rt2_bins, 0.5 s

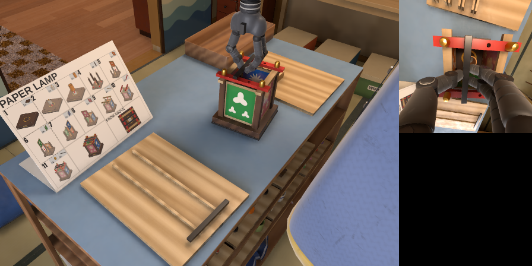R 720 -280 219, -4 0 -100, -91 -41 3, 7, tips 0 -15 175, 15 15 178, -15 15 178. Base. Camera 29 404 797, 60 -43 -68, -58 -81 0

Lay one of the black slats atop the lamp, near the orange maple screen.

0 128 129 123 128 128 128 255 128 122 132 128 131 130 128 131 130 128 128 128
